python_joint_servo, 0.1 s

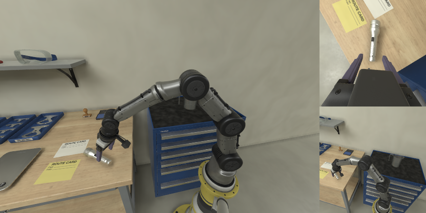R joints -33 15 23 83 -15 37 33, 470 260 83, 40 7 -91, 18 -98 0, 60. Camera 51 424 534, 49 -73 -48, -83 -56 0
arm.servo_j([-0.576, 0.254, 0.406, 1.455, -0.262, 0.653, 0.571])
arm.gripper.move(0.060)

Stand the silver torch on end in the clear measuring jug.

arm.servo_j([-0.576, 0.254, 0.414, 1.463, -0.267, 0.638, 0.576])
